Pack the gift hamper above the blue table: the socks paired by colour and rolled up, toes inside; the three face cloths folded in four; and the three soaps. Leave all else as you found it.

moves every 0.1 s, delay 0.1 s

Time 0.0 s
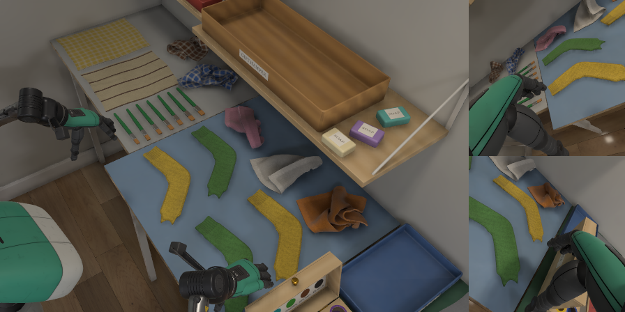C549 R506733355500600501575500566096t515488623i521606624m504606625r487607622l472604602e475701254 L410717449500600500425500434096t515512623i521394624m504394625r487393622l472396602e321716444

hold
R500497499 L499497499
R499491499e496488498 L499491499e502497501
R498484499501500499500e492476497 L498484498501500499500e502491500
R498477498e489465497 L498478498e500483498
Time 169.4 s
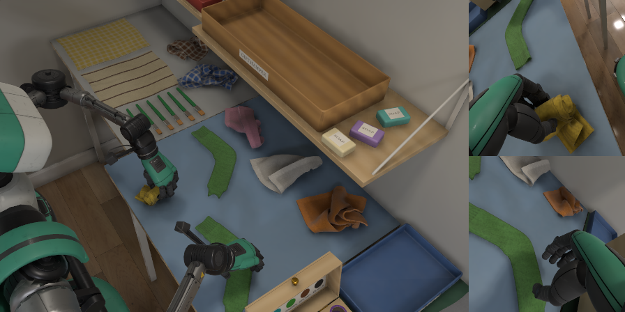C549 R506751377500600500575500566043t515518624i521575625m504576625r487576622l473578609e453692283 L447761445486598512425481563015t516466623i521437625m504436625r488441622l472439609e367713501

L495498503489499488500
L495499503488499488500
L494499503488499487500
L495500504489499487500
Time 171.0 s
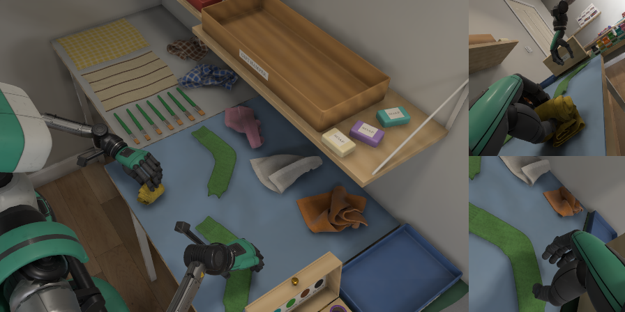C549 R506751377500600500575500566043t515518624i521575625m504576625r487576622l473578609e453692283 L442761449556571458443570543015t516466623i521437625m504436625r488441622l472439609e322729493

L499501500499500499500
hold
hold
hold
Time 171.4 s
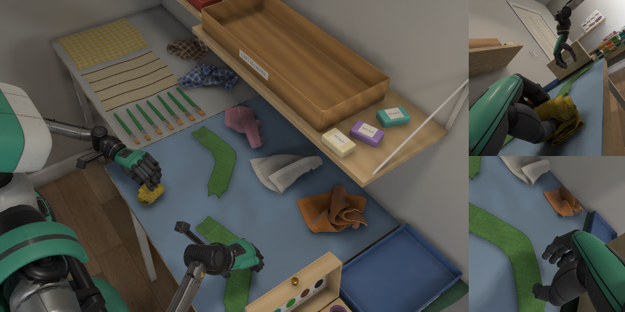C549 R506751377500600500575500566043t515518624i521575625m504576625r487576622l473578609e453692283 L441762449558568456445573541015t516466623i521437625m504436625r488441622l472439609e320731492

hold
L500498499504500505500
L500496499508500510500t500501500i499500500m500499500r500497500l500496500
L499496501509500512500t500505501i500498500m500498500r500493500l500493500
L498497502508500511500t500507501i500497500m500497500r500493500l500493500
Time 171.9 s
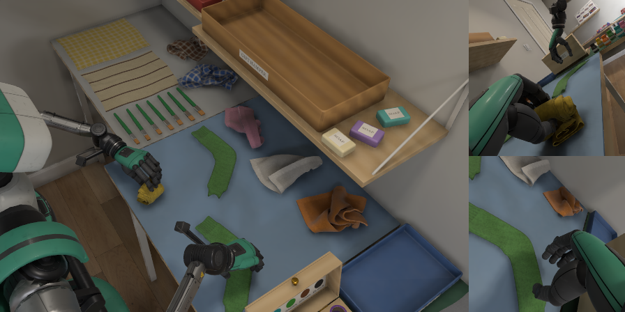C549 R506751377500600500575500566043t515518624i521575625m504576625r487576622l473578609e453692283 L441761449552576461439565546017t515467623i521436625m504436625r488439622l472437609e322726495

L498498502508500510500t500508501i500495500m500496500r500493500l500493500
L498498502507500509500i500497500m500498500r500497500l500497500
L498499502506500508500t500505500i500496500m500496500r500495500l500495500
L497499501505500507500t500502500i500498500r500497500l500497500
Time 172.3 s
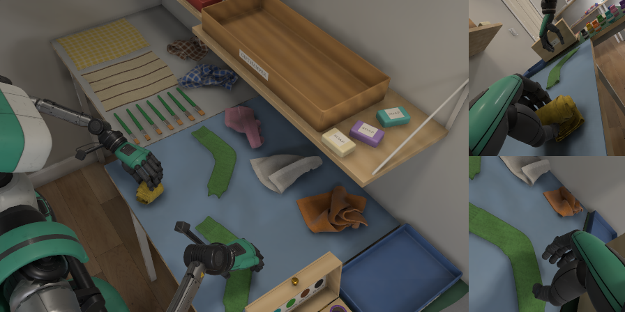C549 R506751377500600500575500566043t515518624i521575625m504576625r487576622l473578609e453692283 L440761450539587471430549553031t515476624i521431625m504431625r488431622l472429609e326716500

L497499501505500507500t500504500i500496500m500495500r500495500l500495500
L497499502505500506500t500502500i500498500m500497500r500498500l500498500
L498499501505500506500t500504500i500496500m500496500r500496500l500496500
L499499500505500507500t500502500i500498500m500498500r500498500l500498500
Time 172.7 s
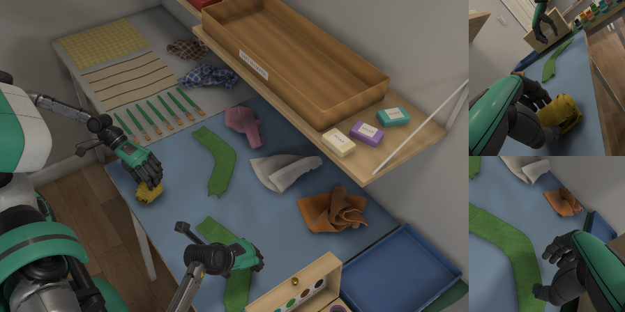C549 R506751377500600500575500566043t515518624i521575625m504576625r487576622l473578609e453692283 L438761451531593478426538556038t515480624i521427625m504426625r487426622l472424609e328714501

L500497499507500509500
L501496499509501512500
L502496499510500513500
L503496499510500513500m500501500
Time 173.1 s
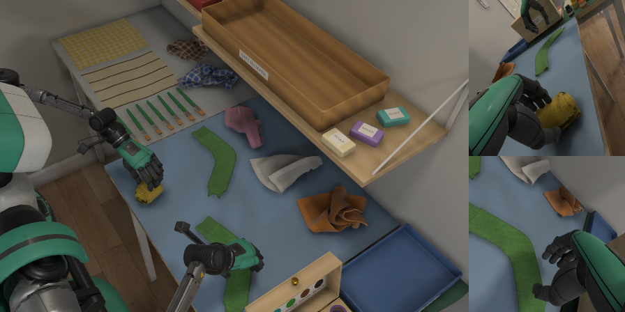C549 R506751377500600500575500566043t515518624i521575625m504576625r487576622l473578609e453692283 L438760451517598487422522559041t515481624i521425625m504425625r487425622l472423609e333714502

L503496498510500512500
L502496498510500512500t500499500i500502500r500501500l500501500e530496503
L503496498510500513500t500495499r500505500l500505500
L503495498510500513500t500498500m500501500r500502500l500501500
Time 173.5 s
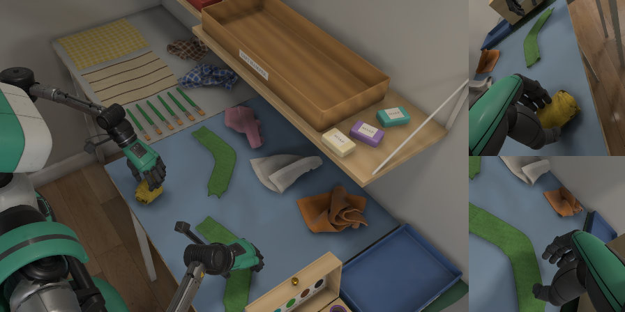C549 R505751377500600500575500566043t515518624i521575625m504576625r487576622l473578609e453692283 L439759451497600503420496560038t515479624i521427625m504426625r487427622l472425609e348713504

L504495497510500512500t500497500r500505500l500505500
L503497498509500511500t500494500i500503500m500502500
L502498498506500508500t500501500i500500501m500501500r500498500l500499500
hold
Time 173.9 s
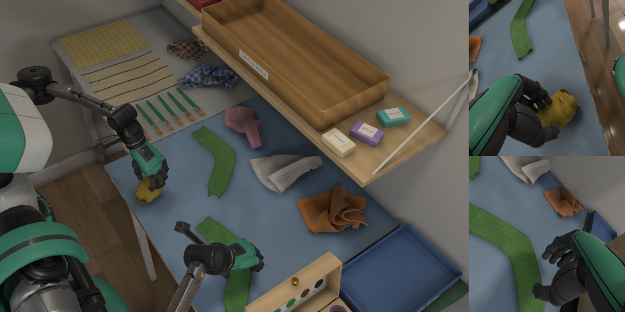C549 R506751377500600500575500566043t515518624i521575625m504576625r487576622l473578609e453692283 L439757451481597514422476558032t515475624i521428625m504428625r487430622l472428610e360712503

Li500499500
hold
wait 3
L500499500m500499500l500499500
L500498500t500501500i500499500r500499500
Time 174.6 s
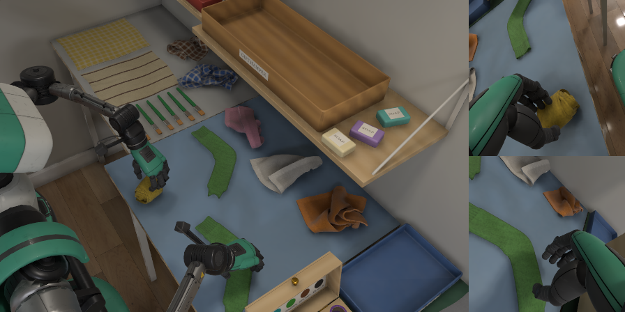C549 R506751377500600500575500566043t515518624i521575625m504576625r487576622l473578609e453692283 L439757450481597515422476558036t515479624i521427625m504428625r487427622l472425610e360712503

L500497500
L500496499t500502500i500499500m500499500r500499500l500499500
L501496499t500501500
L501495499t500501500i500499500m500499500r500499500l500498500
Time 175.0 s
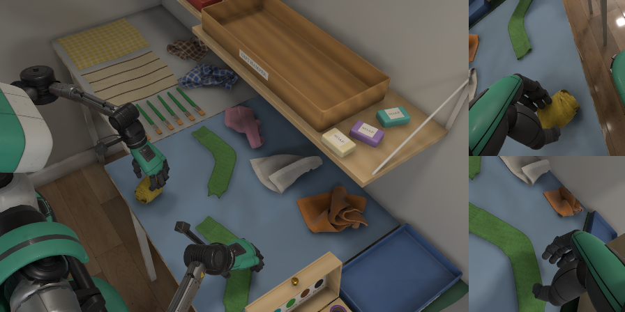C549 R506751377500600500575500566043t515518624i521575625m504576625r487576622l473578609e453692283 L440756450481597515422476558039t515480624i521426625m504426625r487426622l472424610e361711503

L501495500t500501500m500499500
L500496500i500499500m500499500r500499500
L500497500
L500497500
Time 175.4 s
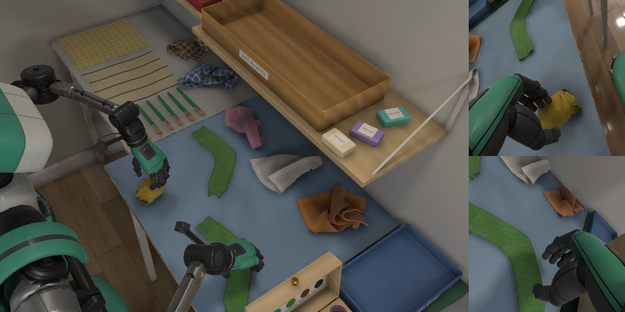C549 R506751377500600500575500566043t515518624i521575625m504576625r487576622l473578609e453692283 L440754450481597515422476558041t515481624i521425626m504425625r487425622l472422610e361711503

hold
hold
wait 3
R499498501 L500494499499501499500
R497497502500499500500 L500488499498501498500
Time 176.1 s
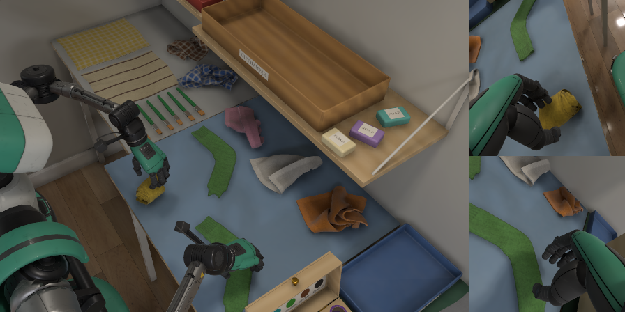C549 R506751377500600500575500566043t515518624i521575625m504576625r487576622l473578609e453692283 L440753450481597515422476558041t515481624i521425626m504425625r487424622l472422610e361711503

R495495503500498500500 L501482499498502497500
R493495503500498500500 L502480499498502497500
R492495504500498500500 L504484497497502497500
R491495505500498500500t500501500 L506491495497503497500
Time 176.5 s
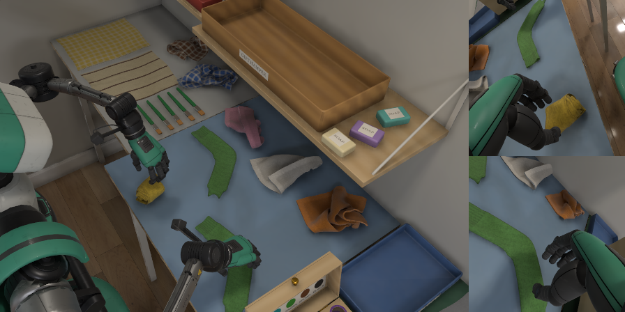C549 R503749378500600500573500568043t515518624i521575625m504576625r487576622l473578609e453692283 L441746449486598511423482561041t515481624i521425626m504425625r487424622l472422610e361709504

R489495505500497501500m500499500 L508497492497504497500
R489495505500497501500 L511499489497504496500
R488495506500497500500 L515500484496503496500
R487496506500497500500r500499500l500499500 L519501479496504496500r500501500l500501500e519503494
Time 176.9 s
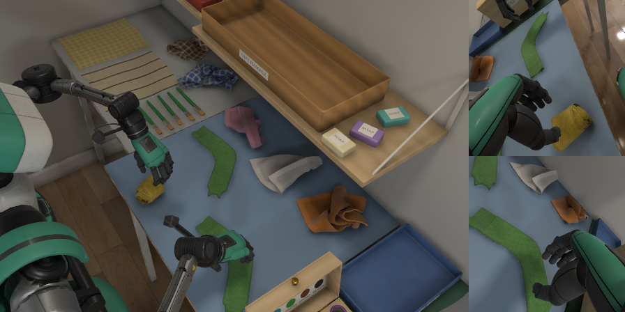C549 R498747381500600500570500571042t515519624i521575625m504575625r487576622l473578609e453692283 L446745444491599507426489566041t515481624i521425626m504425625r487424622l472422610e364711502

R487496506500497500500i500499500 L523503475497504496500
R486496506500497500500 L526504472497504496500
R484496507500497500500 L529506468496504496500
R484497507500497500500t500501500 L530508466497504496500t500499500i500501500
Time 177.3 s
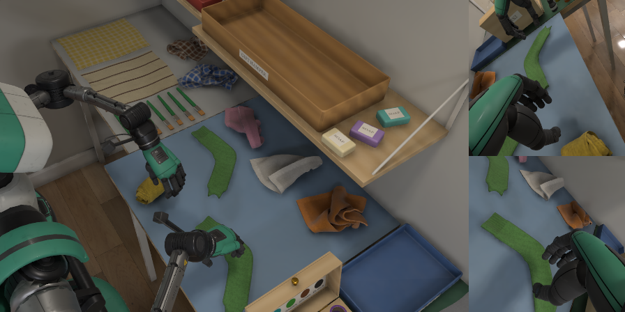C549 R492745384500600500567500574041t515519624i521574625m504575625r487575622l473577609e453692283 L457747433497600502429496571041t515481624i521425626m504425625r487425622l472423610e376713498

R486498506 L526507470498503497500m500501500
R490498504500498500500 L520505478498502498500
R494498502 L511503488
hold
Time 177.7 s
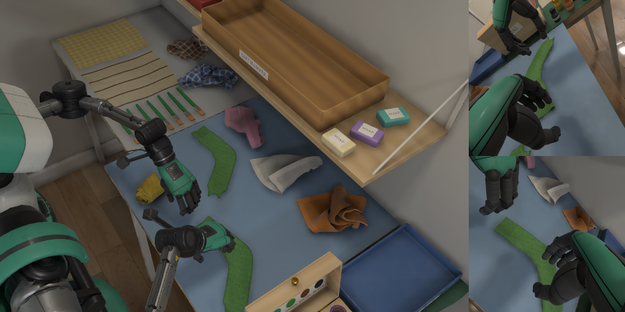C549 R488744385500600500565500576040t515519624i521574625m504575625r487575622l473577609e453692283 L466749423499600500432499573039t515480624i521426626m504426625r487425622l472423610e386716492

hold
L499500501500500499500
hold
B501499500
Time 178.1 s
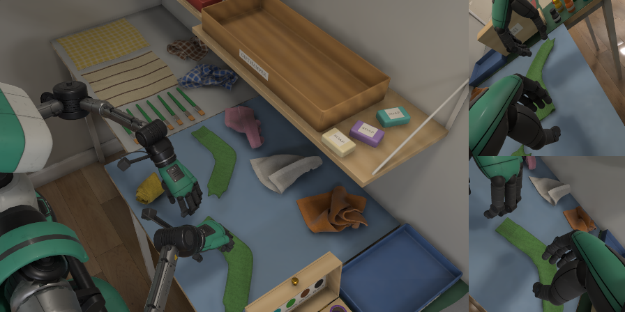C549 R488744385500600500565500576040t515519624i521574625m504575625r487575622l473577609e453692283 L466749423500600500432500573039t515480624i521426626m504426625r487425622l472423610e385716492

R500500500 L500499500 B506493500
B514481499
B523469499
B528463499
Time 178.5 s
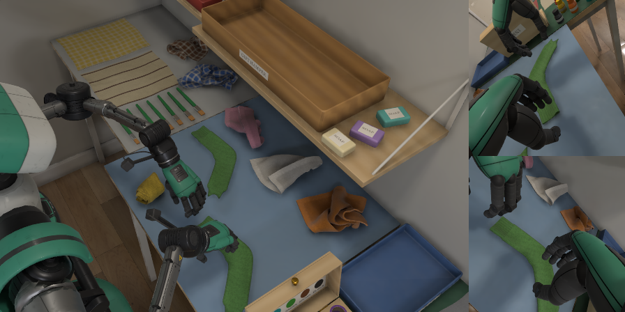C549 R495744383501600499565500576040t515519624i521574625m504575625r487575622l473577609e462692280 L473749421501600500432501573039t515480624i521426626m504426625r487425622l472423610e394716489

B528464499
B523471499
B513483500
hold
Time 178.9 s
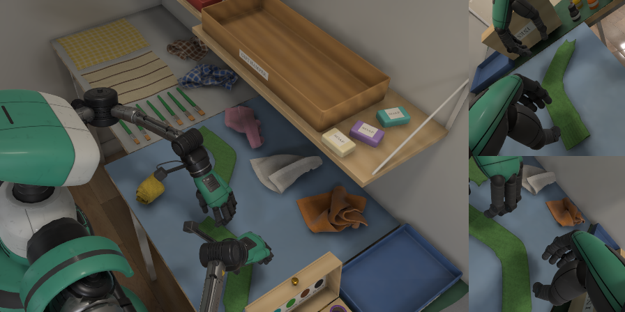C549 R512745377499600500565500576040t515519624i521574625m504575625r487575622l473577609e476692276 L491750415499600500432500573039t515480624i521426626m504426625r487425622l472423610e409716484

hold
hold
hold
hold
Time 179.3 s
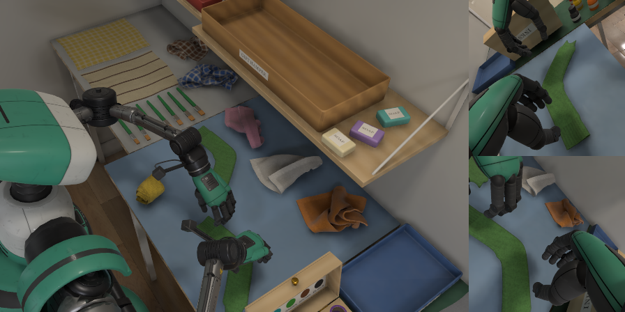C549 R510744378500600500565500576040t515519624i521574625m504575625r487575622l473577609e476692276 L489749416500600500432500573039t515480624i521426626m504426625r487425622l472423610e408716484

hold
hold
hold
hold
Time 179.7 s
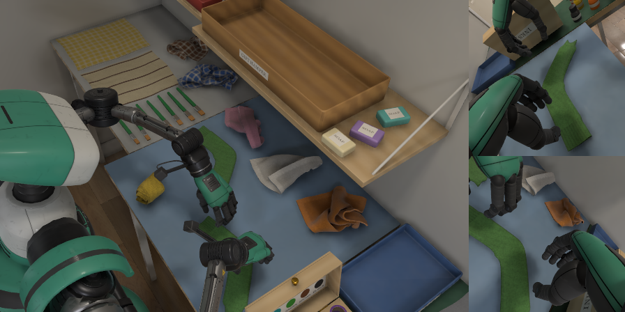C549 R511744378500600500565500576040t515519624i521574625m504575625r487575622l473577609e476692276 L489749415500600500432500573039t515480624i521426626m504426625r487425622l472423610e409716484

hold
L499507500500499500500
L498516499500498500500
L497524499501497501500
